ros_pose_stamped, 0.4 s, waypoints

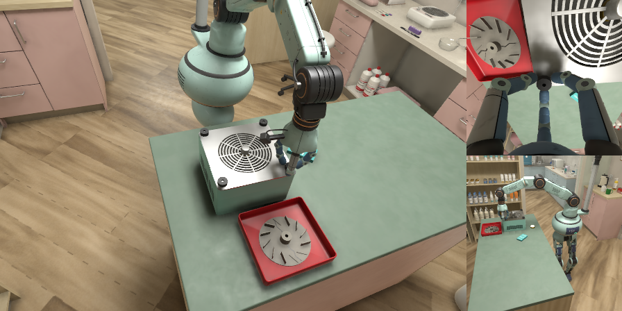R -69 -665 1006, 0 0 -100, 60 80 0, 28, tips 0 -22 146, 19 11 147, -19 11 147. Base. Camera -414 -1051 1560, 28 62 -74, 94 -34 7
pose: {position: {x: -0.0688, y: -0.6649, z: 1.0060}, orientation: {x: 0.315, y: 0.949, z: 0.000, w: 0.001}}
gripper: {position: 0.0276}
thumb: {thumb_x: 0.0000, thumb_y: -0.0216, thumb_z: 0.1463}
index: {index_x: 0.0190, index_y: 0.0110, index_z: 0.1466}
middle: {middle_x: -0.0188, middle_y: 0.0109, middle_z: 0.1465}
base: {forward: 0.0000, left: 0.0000, turn_left: 0.000}

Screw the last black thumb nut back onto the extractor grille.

pose: {position: {x: -0.0692, y: -0.6650, z: 1.0056}, orientation: {x: 0.177, y: 0.984, z: -0.001, w: -0.001}}
gripper: {position: 0.0076}
thumb: {thumb_x: 0.0000, thumb_y: -0.0179, thumb_z: 0.1464}
index: {index_x: 0.0133, index_y: 0.0073, index_z: 0.1467}
middle: {middle_x: -0.0130, middle_y: 0.0070, middle_z: 0.1465}
base: {forward: 0.0002, left: 0.0004, turn_left: 0.000}
